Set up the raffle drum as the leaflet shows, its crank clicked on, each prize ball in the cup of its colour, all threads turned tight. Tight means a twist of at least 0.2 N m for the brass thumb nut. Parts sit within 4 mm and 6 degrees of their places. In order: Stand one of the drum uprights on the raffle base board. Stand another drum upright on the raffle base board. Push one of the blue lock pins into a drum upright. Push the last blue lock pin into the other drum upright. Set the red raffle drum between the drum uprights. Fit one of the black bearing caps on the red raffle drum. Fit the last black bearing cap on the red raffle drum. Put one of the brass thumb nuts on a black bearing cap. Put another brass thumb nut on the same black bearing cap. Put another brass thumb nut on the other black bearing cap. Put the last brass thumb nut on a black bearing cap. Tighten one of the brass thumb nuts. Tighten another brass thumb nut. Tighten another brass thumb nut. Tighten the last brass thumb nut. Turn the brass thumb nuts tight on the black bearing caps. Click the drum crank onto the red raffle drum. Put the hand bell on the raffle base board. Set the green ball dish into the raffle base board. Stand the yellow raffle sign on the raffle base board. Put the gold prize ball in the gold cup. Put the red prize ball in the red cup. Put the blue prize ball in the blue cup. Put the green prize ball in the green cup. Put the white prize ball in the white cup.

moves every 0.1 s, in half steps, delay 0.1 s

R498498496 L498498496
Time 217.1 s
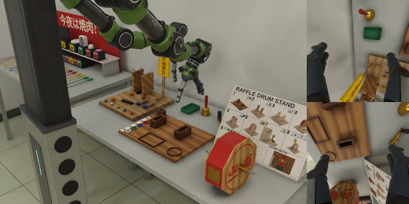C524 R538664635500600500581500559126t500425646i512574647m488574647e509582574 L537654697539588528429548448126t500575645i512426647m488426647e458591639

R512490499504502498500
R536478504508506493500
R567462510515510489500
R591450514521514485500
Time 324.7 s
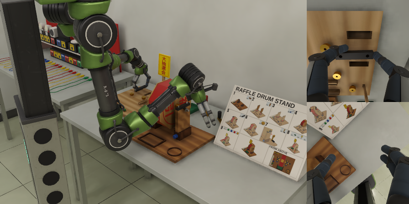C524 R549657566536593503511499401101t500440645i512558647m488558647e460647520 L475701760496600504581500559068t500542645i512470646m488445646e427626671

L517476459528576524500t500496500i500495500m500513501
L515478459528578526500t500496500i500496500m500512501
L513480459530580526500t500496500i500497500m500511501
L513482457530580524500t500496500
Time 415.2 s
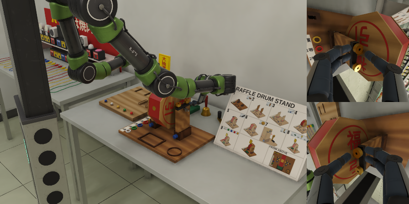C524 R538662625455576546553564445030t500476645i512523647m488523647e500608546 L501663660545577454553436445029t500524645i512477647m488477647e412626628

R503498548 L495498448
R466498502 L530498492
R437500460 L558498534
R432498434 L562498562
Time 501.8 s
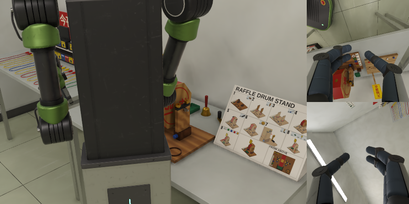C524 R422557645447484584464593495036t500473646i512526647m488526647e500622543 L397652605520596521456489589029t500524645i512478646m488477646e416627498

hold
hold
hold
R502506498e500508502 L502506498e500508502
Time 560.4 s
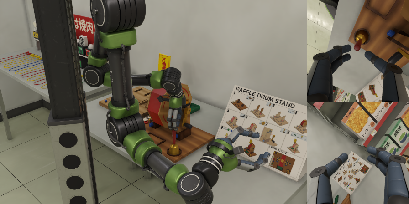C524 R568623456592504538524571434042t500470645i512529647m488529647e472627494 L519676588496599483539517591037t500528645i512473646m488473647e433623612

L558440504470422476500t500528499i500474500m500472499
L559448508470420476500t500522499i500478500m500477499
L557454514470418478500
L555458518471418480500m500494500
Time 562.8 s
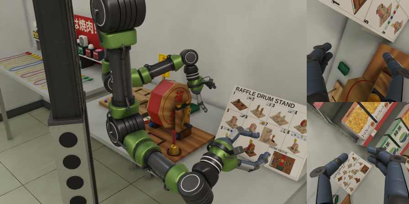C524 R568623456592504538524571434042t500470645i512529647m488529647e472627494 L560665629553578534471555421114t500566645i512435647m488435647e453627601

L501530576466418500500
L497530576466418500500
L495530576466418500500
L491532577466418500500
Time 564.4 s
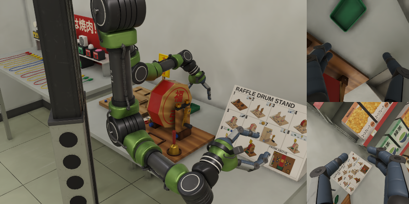C524 R568623456592504538524571434042t500470645i512529647m488529647e472627494 L552687680504600499600496495114t500566645i512435647m488435647e473624619

L473534580467422492500
L473532578469426492500
L476530568471434492500
L480526559478444493500
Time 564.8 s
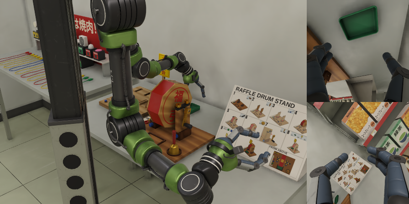C524 R568623457592504538524571434042t500470645i512529647m488529647e472627494 L548693693512598482591496540114t500566645i512435647m488435647e475622627

L483520545482456495500
L486514535488468497500
L491508521494480496500
L495502508498490498500
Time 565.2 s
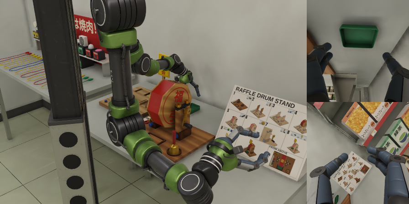C524 R568623457592504538524571434042t500470645i512529647m488529647e472627494 L546697701522594475576500565114t500566645i512435647m488435647e476620633

hold
L498498498
hold
hold
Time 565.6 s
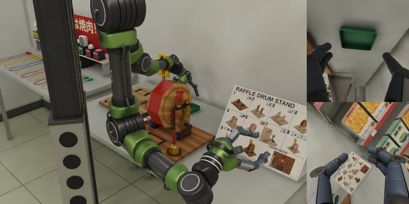C524 R568623457592504538524571434042t500470645i512529647m488529647e472627494 L545698702523594475573500568114t500566645i512435647m488435647e476619634

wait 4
L500510496
L500526494
L499542492
L499550492
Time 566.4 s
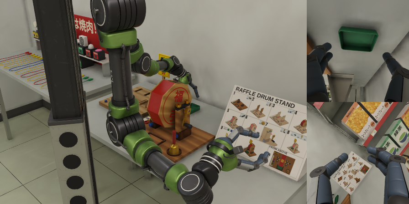C524 R568623457592504538524571434042t500470645i512529647m488529647e472627494 L545700702523594475573500568114t500566645i512435647m488435647e476619634

L500550494
L498544496
L498534498
L498526498
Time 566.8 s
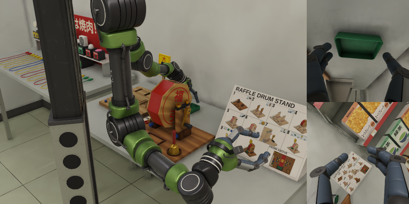C524 R568623457592504538524571434042t500470645i512529647m488529647e472627494 L545708701523594475573500568114t500566645i512435647m488435647e478618637

hold
L498506498
hold
hold
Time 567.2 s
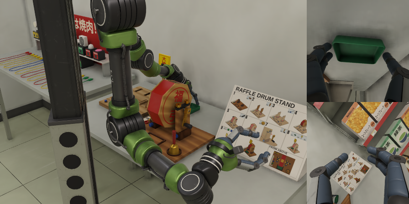C524 R568623457592504538524571434042t500470645i512529647m488529647e472627494 L545711701523594475573500568114t500566645i512435647m488435647e480617639

hold
L498498500500502500500t500495500i500504500m500504500
hold
L500498500t500495500i500504500m500504500
L500498498500500500500t500495500i500504500m500504500
Lt500495500i500504500m500504500
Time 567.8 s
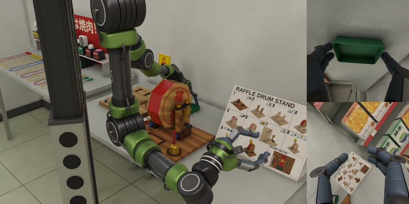C524 R568623457592504538524571434042t500470645i512529647m488529647e472627494 L545711701523594475574500567105t500561645i512439647m488439647e480617639

L498498498t500495500i500504500m500504500
Lt500495500i500504500m500504500
Lt500499500i500499500m500499500
Lt500493501i500504501m500504501
Lt500487501i500510501m500510501
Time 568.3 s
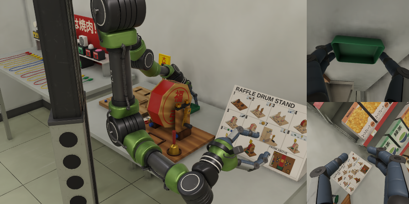C524 R568623457592504538524571434042t500470645i512529647m488529647e472627494 L545711701523594475574500567098t500557645i512441647m488441647e480617639

Lt500482500i500515501m500514501
L498496500t500484500m500514501
L498486498t500483500i500515501m500515501
L498470498
L500452496500502500500
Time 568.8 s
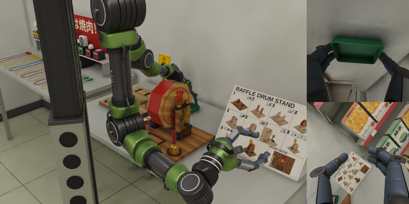C524 R568623457592504538524571434042t500470645i512529647m488529647e472627494 L545710701523594475574500567095t500554645i512442647m488443647e479617639

L505434492502506502500
L520420469508524505500
L537410445514544507500
L547410423521564511500
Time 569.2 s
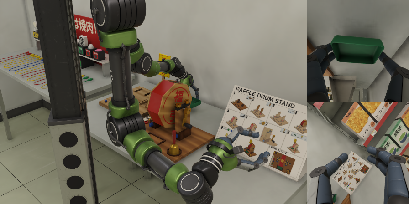C524 R568623457592504538524571434042t500470645i512529647m488529647e472627494 L547700699520595476579500562095t500554645i512442647m488443647e477619634

L550412413527574514500
L548416405531578514500
L542420401531578514500
L535424399533578512500
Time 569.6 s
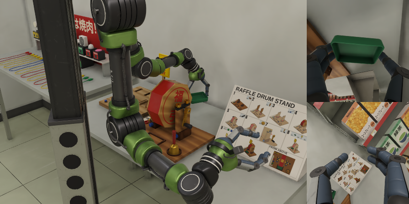C524 R568623457592504538524571434042t500470645i512529647m488529647e472627494 L555686685504599486597500525095t500554645i512442647m488443647e478622626

L529428398533578512500
L523432396533578510500
L517434393533578510500
L509438391533578510500
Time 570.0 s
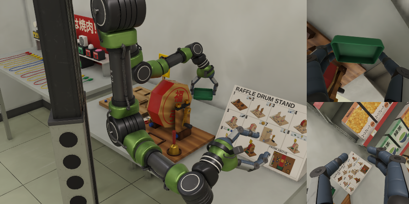C524 R568623456592504538524571434042t500470645i512529647m488529647e472627495 L560674668495600507598506481095t500554645i512442647m488443647e477624618

L503442388533580508500
L495446386533580508500
L488450385530580506500
L478458383528580506500
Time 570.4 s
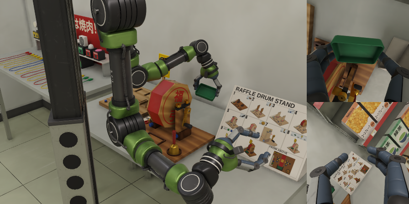C524 R568623456592504538524571434042t500470645i512529647m488529647e472627495 L561664650498596528579519442095t500554645i512442647m488443647e473625610

L470464384528580506500
L462470384526582504500
L454476385524582504500
L445482389522582505500
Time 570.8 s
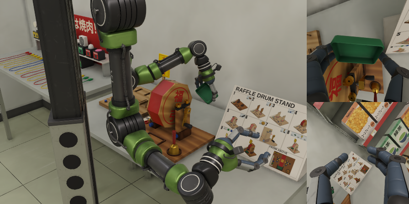C524 R568623456592504538524571434042t500470645i512529647m488529647e472627494 L557658631512590542544533417095t500554645i512442647m488443647e464627604

L435488392522582507500
L427496399522582507500
L420502405521584509500
L414510413519584509500
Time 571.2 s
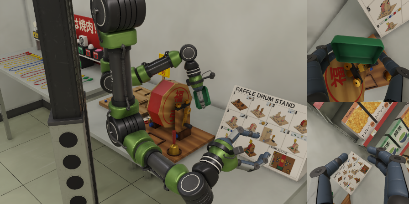C524 R568623456592504538524571434042t500470645i512529647m488529647e472627494 L548656613530585544501546411095t500554645i512442647m488443647e450627602

L409514422517584511500
L403522430517582513500
L400526440517582515500
L397532451517582515500
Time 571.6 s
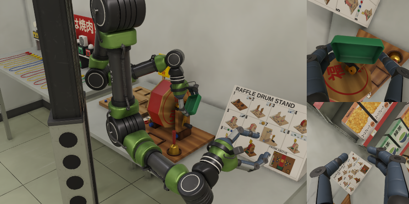C524 R568623456592504538524571434042t500470645i512529647m488529647e472627494 L533659599544583535458553427095t500554645i512443647m488443647e435624606

L393538461517584517500
L392546475517582519500
L395552485517582521500
L398558499520580523500
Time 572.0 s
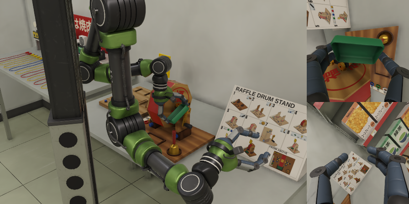C524 R568623456592504538524571434042t500470645i512529647m488529647e472627494 L516666593549584521425554461095t500554645i512443647m488443647e422619614

L400564511522580525500
L405570524524578526500
L412576536528578528500
L423580549530576530500
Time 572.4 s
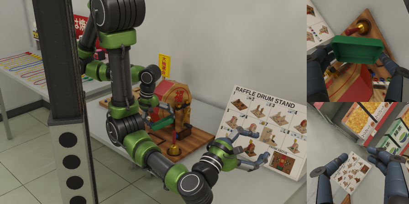C524 R567623456592504538524571434042t500470645i512529647m488529647e472627494 L500677594544589511410544506095t500554645i512443647m488443647e414614622

L434584558534574530500
L450584565536568530500
L466580568538562530500
L484570565536552526500
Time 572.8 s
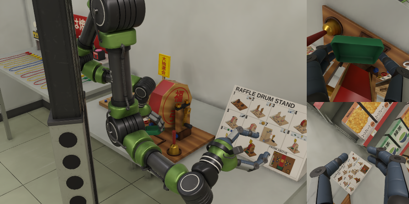C524 R567623456592504538524571434042t500470645i512529647m488529647e472627494 L489691603533594512416524549095t500554645i512443647m488443647e411612626

L498558558534542522500
L507548544527530516500
L510538529519520511500
L507524516510510505500
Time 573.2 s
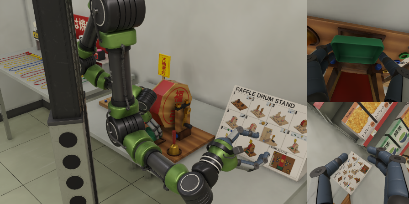C524 R567623456592504538524571434042t500470645i512529647m488529647e472627494 L489701613525594521429503570095t500554645i512442647m488443647e414614623

hold
hold
hold
hold
hold
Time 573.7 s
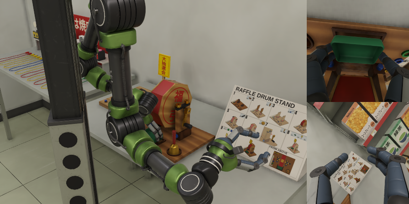C524 R567623456592504538524571434042t500470645i512529647m488529647e472627494 L489703614524594524431500572095t500554645i512442647m488443647e416615622

hold
L500500502
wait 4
L498504500
L498508502498502500500
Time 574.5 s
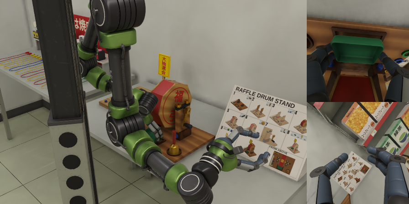C524 R567623456592504538524571434042t500470645i512529647m488529647e472627494 L489703614524594524431500572095t500554645i512442647m488443647e416615621

L498512502
L498514502
L498514500
L498514500
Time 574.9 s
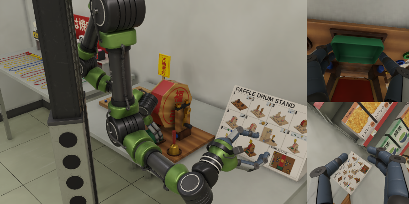C524 R567623456592504538524571434042t500470645i512529647m488529647e472627494 L489705615525594523431500573095t500554645i512442647m488443647e416616621

L500510500
L500506500
hold
hold
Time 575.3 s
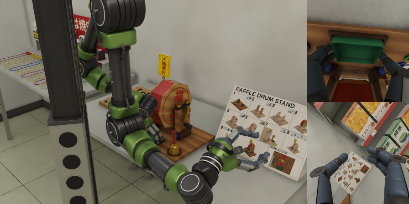C524 R567623456592504538524571434042t500470645i512529647m488529647e472627494 L489707615525594523431500573095t500554645i512442647m488443647e417616620

hold
Lt500489501i500510501m500510501
Lt500498500i500502500m500502500
Lt500501500i500499500m500499500
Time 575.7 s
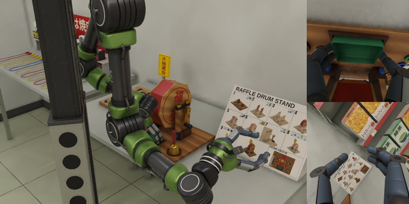C524 R567623456592504538524571434042t500470645i512529647m488529647e472627494 L489707614525594523431500573095t500555645i512442647m488442647e417616620

L498496500t500502500i500497500m500497500
L494476496t500503500i500496500m500496500
L491450491t500507500i500495500m500495500
L496424474493502492500t500507500i500497500m500497500
L505410458485502483500i500499500m500499500
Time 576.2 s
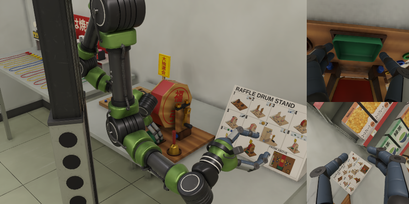C524 R568623456592504538524571434042t500470645i512529647m488529647e472627494 L489703614525594523431500573104t500559645i512438647m488438647e416615622

L520404439476502475500t500502500i500501500m500501500
L535404430472502472500
L549406425470500470500
L561408424472500470500
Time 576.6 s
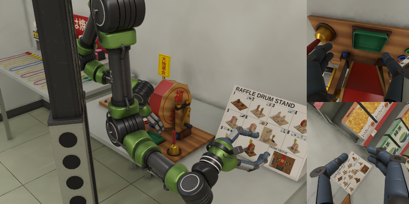C524 R567623456592504538524571434042t500470645i512529647m488529647e472627494 L492688605536593512433516573109t500564645i512437647m488437647e414611631

L569412427474498472500
L578414433476498472500
L586418440480496473500
L595418446482496473500
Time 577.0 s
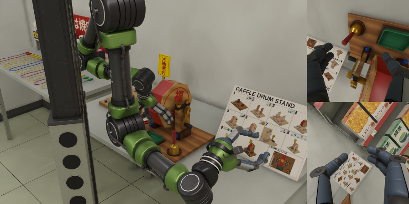C524 R567623456592504538524571434042t500470645i512529647m488529647e472627494 L503673593551586499437537568109t500564645i512438647m488438647e417613633

L599422453486496473500
L604422461488498473500
L606424467490498473500
L608424473492498472500
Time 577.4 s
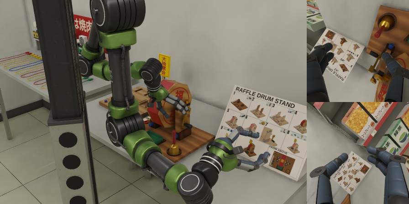C524 R567623456592504538524571434042t500470645i512529647m488529647e472627494 L520660584563577493443552563109t500564645i512438647m488438647e424618625

L609426477494496470500
L609426479494496470500
L609426481496496472500
L611426483496498474500
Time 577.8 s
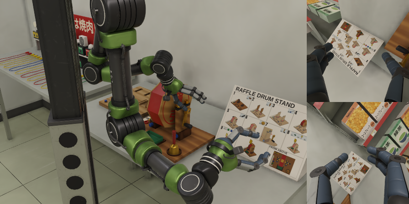C524 R568623456592504538524571434042t500470645i512529647m488529647e472627494 L538647580575566492451563560109t500564645i512438647m488438647e434623616

L611426483496496474500
L611426483496496474500
L607430485498496476500
L599434485499496480500
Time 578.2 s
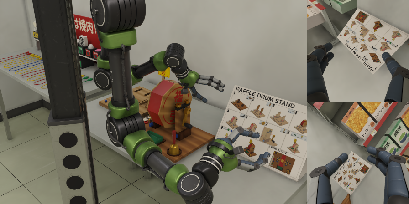C524 R568623456592504538524571434042t500470645i512529647m488529647e472627494 L557635577584554492460571558109t500564645i512438647m488438647e447626608

L587442488499498482500
L573450489499498486500
L556462492499498490500
L540470495499498492500
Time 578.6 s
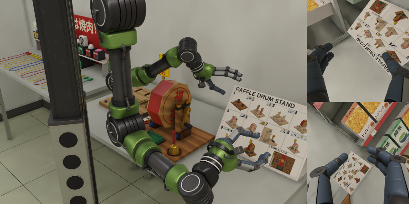C524 R568623456592504538524571434042t500470645i512529647m488529647e472627494 L573625575589545493466575557109t500564645i512438647m488438647e460627601

L524482498
L510490501
hold
hold
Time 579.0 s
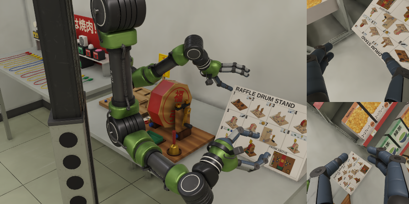C524 R568623456592504538524571434042t500470645i512529647m488529647e472627494 L579621574590542494468576556109t500564645i512438647m488438647e466626599

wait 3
L496498502
hold
hold
R498502502 L496504502
R498514502e500516500 L496516502e498516500
R498532502e500534500 L496534500e498534500
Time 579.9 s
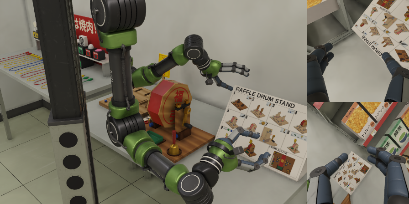C524 R568624456592504538524571434042t500470645i512529647m488529647e472627494 L579621574590542494468576556109t500564645i512438647m488438647e465626599

R496550500e500550500 L498550500e498550502
R498564500e500554500 L498562500e494556502
R498564500e500554500 L498562502e494556502
R498558502e500554500 L496558502e496554502
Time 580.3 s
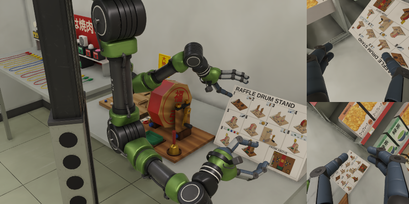C524 R568632456592504538524571434042t500470645i512529647m488529647e472633494 L579630574590542494468576556109t500564645i512438647m488438647e465633599

R496550502e500554500 L496552502e500554500
R496546502e500554500 L498548502e502554500
R496538500e500554500 L498538502e506554498
R498522500e500538500 L498522502e506536498
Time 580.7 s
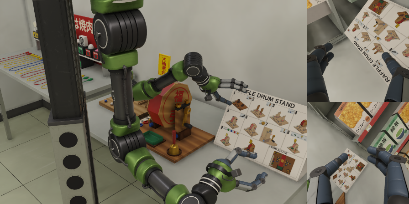C524 R568641456592504538524571434042t500470645i512529647m488529647e472642494 L579639574590542494468576556109t500564645i512438647m488438647e464642599

hold
L498500500
hold
hold
L505492520496486494500t500491500i500508500m500508500
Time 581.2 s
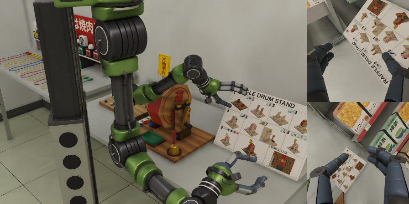C524 R568643456592504538524571434042t500470645i512529647m488529647e472647494 L579641574590542494468576556109t500564645i512438647m488438647e465647599

R498500502 L517482541489468491500t500488500i500512500m500512500
L530470566483448485500t500488500i500512500m500512500
L538460584479434479500t500488500i500512500m500511500
L543454599476424475500t500488500i500512500m500512500
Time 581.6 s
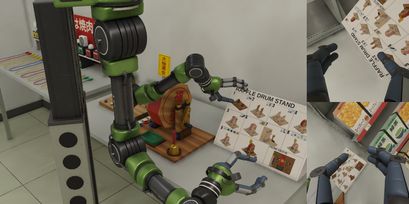C524 R568643456592504538524571434042t500470645i512529647m488529647e472647494 L582638582592537508463581545086t500552645i512449647m488449647e467646598

L545452607474420472500t500488500i500512500m500512500
L546450613474420470500t500488500i500512500m500512500
L544450617474420468500t500488500i500512500m500512500
L540448622474420468500t500488500i500512500m500512500
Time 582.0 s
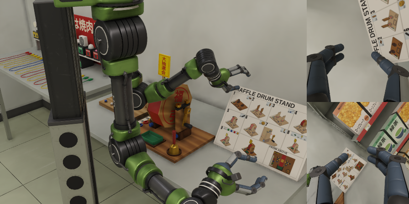C524 R568643456592504538524571434042t500470645i512529647m488529647e472647494 L590630600585527545464592515057t500537646i512463647m488463647e477645596

L536448624472420466500t500489500i500512500m500512500
L530446626472422464500t500496499i500503499m500503499
L526446629472424464500t500497500i500503500m500503500
L519448633471424462500t500497499i500503499m500503499
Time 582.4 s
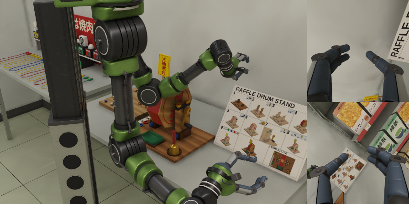C524 R568643456592504538524571434042t500470645i512529647m488529647e472647494 L596621621562521575482598487036t500527645i512474646m488474646e491640595

L511450636469426462500t500491498i500508499m500508499
L503452638469426460500t500499500i500501500m500501500
L495454639467428460500t500495499i500504499m500504499
L485460639467430460500t500503502i500499501m500499501
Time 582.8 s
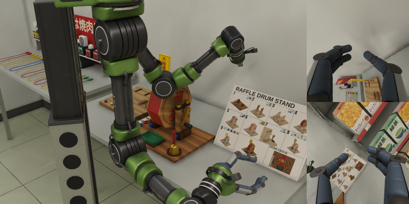C524 R568643456592504538524571434042t500470645i512529647m488529647e472647494 L597613644531525592513594469027t500522644i512478646m488478646e505634600

L475464642465432458500t500502501i500499501
L463470641465434458500
L453476639463434458500
L443484636463436460500
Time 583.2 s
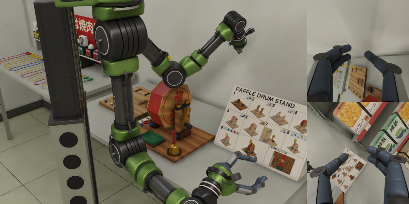C524 R568643456592504538524571434042t500470645i512529647m488529647e472647494 L592608667502540592548580464029t500524645i512477647m488477647e515626610

L435488633463438462500
L426494629464442464500
L418500624464444464500
L410506620464446466500
